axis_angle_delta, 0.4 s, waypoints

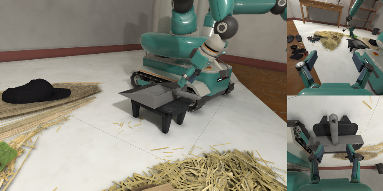R 296 -435 226, -46 -3 -89, 6 -100 0, 64. L 556 123 347, -2 -100 -7, -99 1 10, 96. Camera 662 -1048 433, -65 67 -37, 70 71 6

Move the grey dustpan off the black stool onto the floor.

right position: -1.8 0.0 -4.4; rotation: -0.04 0.04 1.00 0.5
left position: 0.0 0.0 0.0
